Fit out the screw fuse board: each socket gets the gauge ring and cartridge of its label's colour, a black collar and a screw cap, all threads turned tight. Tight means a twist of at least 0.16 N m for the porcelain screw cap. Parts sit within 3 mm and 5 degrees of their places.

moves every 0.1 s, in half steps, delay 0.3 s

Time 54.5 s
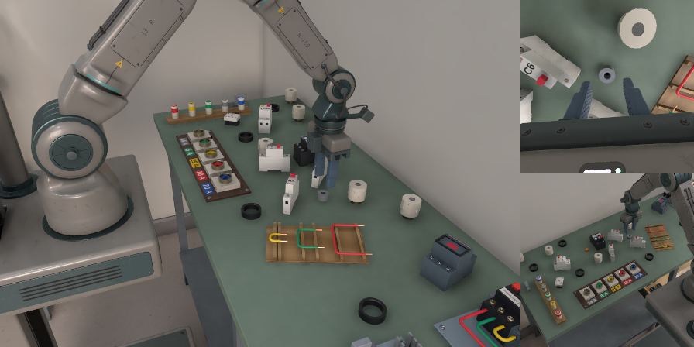C531 R535631459500600500536500407042e475508441

hold
hold
R500512502
R500524502
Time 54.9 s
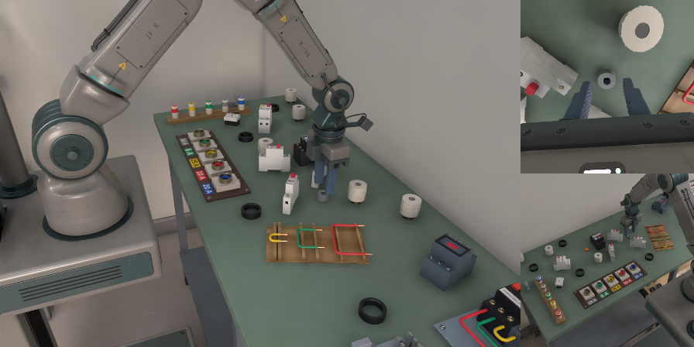C531 R535634459500600500536500407042e477511443

R500526502
R500520500
R500512498
hold
hold
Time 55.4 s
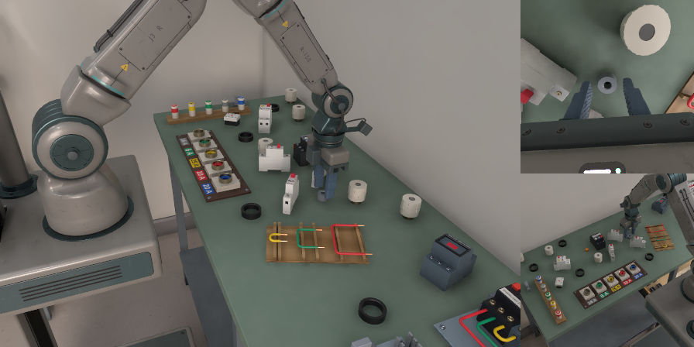C531 R535638459500600500536500407042e479513444

R500498500500500500460
R500498500500500500460
R500500500500500500472
R500500500
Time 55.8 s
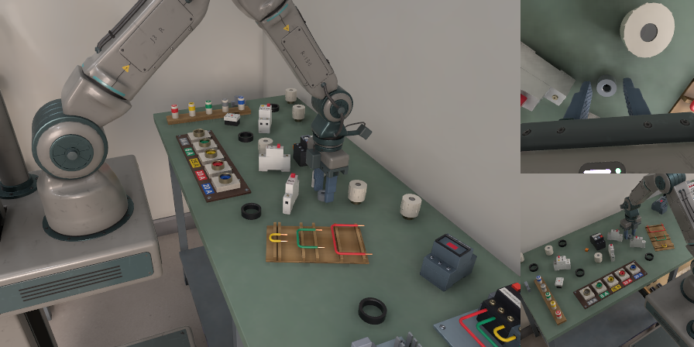C531 R535639459500600500536500407042e479514444

hold
hold
R500472500
R499440502
R493408506
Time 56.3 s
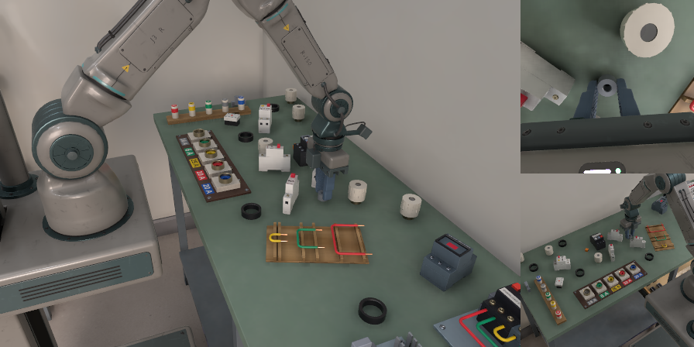C531 R535639459500600500536500407025e479514444

R484398512
R464410531
R441434553500500500500
R424466571
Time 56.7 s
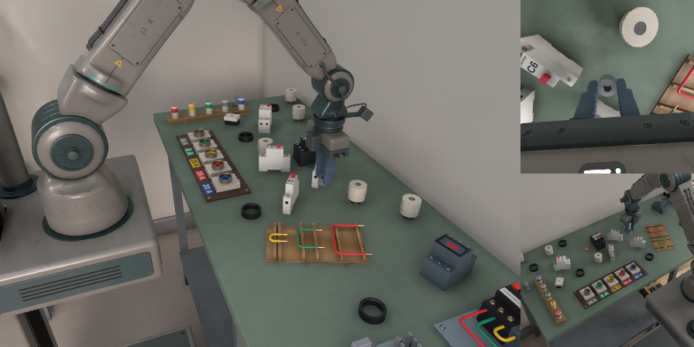C531 R534626460500600500536500407025e474508442

R417486577
R416498577
R416500577
R416500577
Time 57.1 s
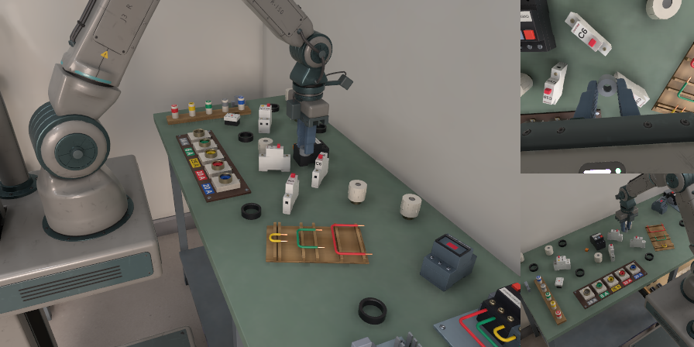C531 R522614471500600500536499407025e461499443

R416500577
R414500578
R414500578
R416500577
